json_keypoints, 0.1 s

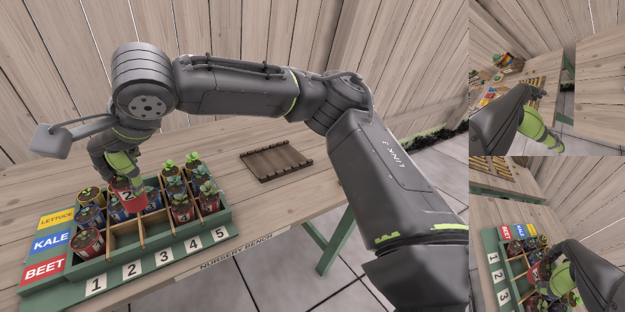R 430 33 1010, 0 0 -100, 80 61 0, 45, tips 17 17 124, 21 76 126, 4 77 126, -10 40 66, -22 39 60. L 351 461 1038, 1 -1 -100, -82 -58 0, 96, tips 15 12 123, 21 -106 124, 4 -106 125, -13 -107 122, -28 -104 102. Base. Head -25 38. Camera 100 -34 1285, 72 -33 -61, -42 -91 0
{"right": {"points": [430.6, 33.7, 1130.0, 404.4, 13.8, 1010.2, 455.9, 53.0, 1009.9], "thumb": [17.0, 16.7, 124.3], "index": [20.7, 76.2, 125.9], "middle": [3.6, 76.6, 125.9], "ring": [-9.9, 40.0, 66.3], "little": [-21.5, 39.2, 59.8]}, "left": {"points": [350.5, 462.2, 1157.8, 303.8, 428.1, 1037.6, 398.7, 494.8, 1037.9], "thumb": [15.1, 12.0, 123.1], "index": [21.1, -105.7, 124.2], "middle": [4.0, -106.2, 125.3], "ring": [-12.5, -106.9, 121.5], "little": [-28.1, -104.4, 102.2]}, "base": [0.0, 0.0, 0.000], "head": [-0.432, 0.659]}

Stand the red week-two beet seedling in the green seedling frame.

{"right": {"points": [434.0, 71.2, 1105.8, 415.3, 54.6, 985.8, 452.2, 88.6, 985.8], "thumb": [17.0, 19.9, 124.7], "index": [21.1, 75.3, 125.8], "middle": [3.7, 74.7, 125.6], "ring": [-9.7, 40.1, 66.7], "little": [-20.4, 39.2, 59.8]}, "left": {"points": [350.3, 462.2, 1157.6, 303.8, 427.9, 1037.5, 398.6, 494.8, 1037.7]}, "base": [0.0, -0.1, 0.000]}
